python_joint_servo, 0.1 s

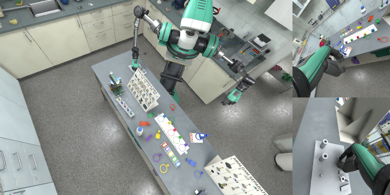R joints 64 124 -120 130 112 -4 -54, 183 -401 24, 0 0 -100, 94 35 0, 2, tips 15 36 124, 15 61 126, 7 44 68, -10 40 60, -21 40 54. L joints 30 72 -1 103 84 -83 -7, 467 402 321, 0 0 -100, -92 39 0, 18, tips 15 -31 124, 23 -64 125, 6 -63 125, -10 -40 66, -22 -39 59. Torso joints 337. Base. Camera 1100 -163 1214, -46 -3 -88, -27 96 10
right.servo_j([1.125, 2.165, -2.100, 2.270, 1.955, -0.076, -0.950])
right.gripper.move(0.002)
right.move_thumb(0.015, 0.036, 0.124)
right.move_index(0.015, 0.061, 0.126)
right.move_middle(0.007, 0.044, 0.068)
right.move_ring(-0.010, 0.040, 0.060)
right.move_little(-0.021, 0.040, 0.054)
left.servo_j([0.530, 1.251, -0.021, 1.791, 1.458, -1.455, -0.130])
left.gripper.move(0.018)
left.move_thumb(0.015, -0.031, 0.124)
left.move_index(0.023, -0.064, 0.125)
left.move_middle(0.006, -0.063, 0.125)
left.move_ring(-0.010, -0.040, 0.066)
left.move_little(-0.022, -0.039, 0.059)
torso.move(0.337)
base.move(0.000, 0.000, 0.000)

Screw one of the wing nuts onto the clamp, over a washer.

right.servo_j([1.092, 2.196, -2.047, 2.298, 1.953, -0.098, -0.930])
right.gripper.move(0.000)
right.move_thumb(0.017, 0.050, 0.119)
right.move_index(0.018, 0.043, 0.120)
right.move_middle(0.007, 0.044, 0.066)
right.move_ring(-0.010, 0.040, 0.057)
right.move_little(-0.021, 0.041, 0.053)
left.servo_j([0.527, 1.251, -0.018, 1.791, 1.459, -1.455, -0.132])
left.move_thumb(0.015, -0.030, 0.124)
left.move_index(0.024, -0.064, 0.125)
left.move_little(-0.021, -0.039, 0.059)
